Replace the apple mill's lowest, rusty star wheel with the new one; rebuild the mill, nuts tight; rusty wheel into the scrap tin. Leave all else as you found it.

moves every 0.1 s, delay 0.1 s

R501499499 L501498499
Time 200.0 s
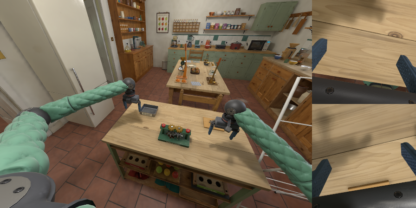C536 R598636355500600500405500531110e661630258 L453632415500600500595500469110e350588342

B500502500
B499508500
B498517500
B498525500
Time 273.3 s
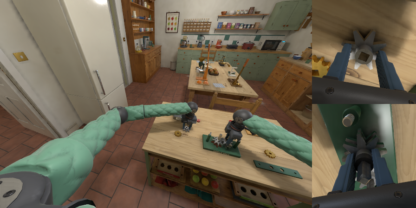C536 R619654360500600500471500404026e679598249 L562670401500600500599500489040e438609373

R498455500 L502468496
R500448499 L507458491
R509449500 L516454485e520484506
R520459501 L523457479e527485505
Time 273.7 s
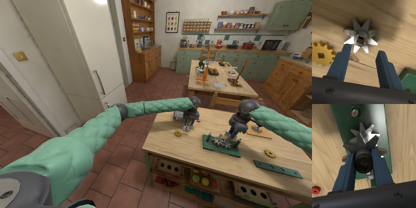C536 R621635360500600500472500404026e682591249 L566654397500600500599500489040e441603375

R534477503 L529465474e533489503
R545492505 L533471472e537492501
R550503505 L536476470e540494499
R547511504 L536480469e541497496
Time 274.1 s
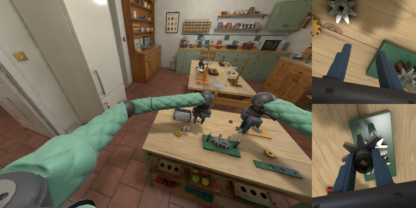C536 R638630362499600500472500404026e684587244 L580641386500600500599500489040e454598376

R545517503 L536484467e542498494
R543520504 L537488466e544500492
R541524504 L537493467e544500491
R539529503 L537497467500501499500
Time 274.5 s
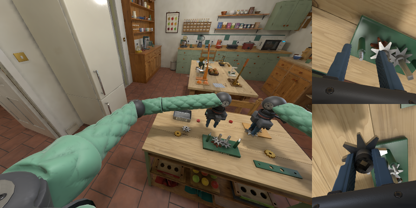C536 R658640364499600500472500404026e684587240 L596637372500600500599500489040e470597374

R536533502 L530503473
R532536503 L520507481
R526540503 L509505491
R520542502e493515510
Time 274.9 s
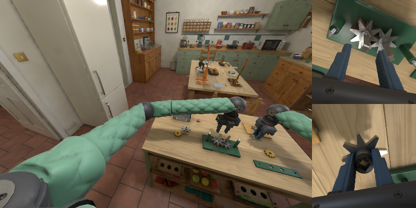C536 R672656366499600500471500404026e683591240 L605639364500600500599500488040e479599371

R512537500e494512510
R504526500e494513510 L499498499500500500500
R500516499e494513509 L499498498
R499508499e495509509
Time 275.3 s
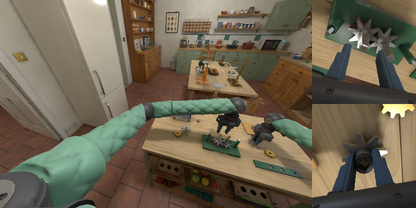C536 R676670366500600500472500404026e682595240 L606639364500600500599500488040e480599371

hold
R498499500
hold
hold
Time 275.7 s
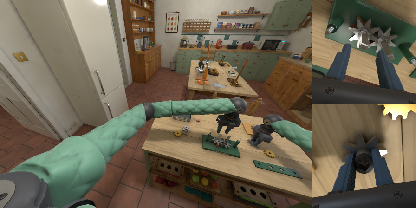C536 R676671366500600500471500404026e682596240 L606639364500600500599500488040e480599371

L499510500
L499522500
L498532499
L499535499e504516492
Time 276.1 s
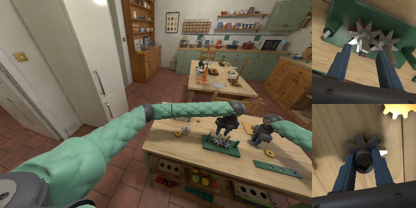C536 R676671366500600500472500404026e682596240 L606648364500600500599500488040e479603369

L499533499e504514493
L499523500e505511494
L498513499e505507495
hold
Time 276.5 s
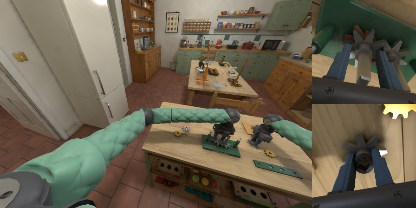C536 R676671366500600500472500404026e682596240 L606660364500600500599500488040e479608368

hold
hold
R499499499500500500515 L499498500500500500460
hold
hold
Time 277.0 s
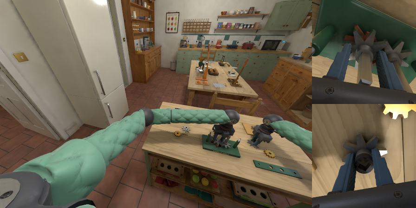C536 R676671366499600500471500404029e682596240 L606660364500600500599500488034e479608368

L499498499
R499495499 L499497499
R499484499 L499489499
R498471500 L499479499
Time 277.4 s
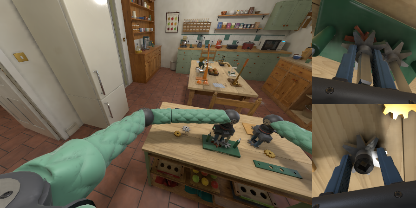C536 R676670366500600500472500404041e682595240 L606659364500600500599500488025e479607368

R493460499 L499469499
R486454498 L498461499
R477456497 L499458499
R467460496 L497458499e507481505
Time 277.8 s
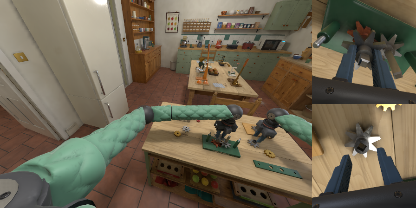C536 R672654366500600500472500404041e683590239 L605646364500600500599500488025e479602370

R460469495 L488464500e498484507
R456475495e498498512 L476470501e487490508
R452481495 L463484501e473499508
R450484495 L453495501e463505507
